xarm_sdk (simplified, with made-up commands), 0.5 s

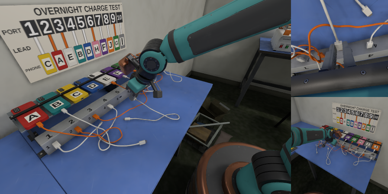R 603 -227 70, 39 -27 -88, 57 82 0, 15. Camera 526 227 403, 4 -80 -59, -100 -4 -2
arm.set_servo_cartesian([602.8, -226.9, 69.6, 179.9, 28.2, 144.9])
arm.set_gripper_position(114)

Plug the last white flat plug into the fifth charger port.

arm.set_servo_cartesian([645.4, -252.0, 44.7, 180.0, 28.8, 146.9])
arm.set_gripper_position(0)
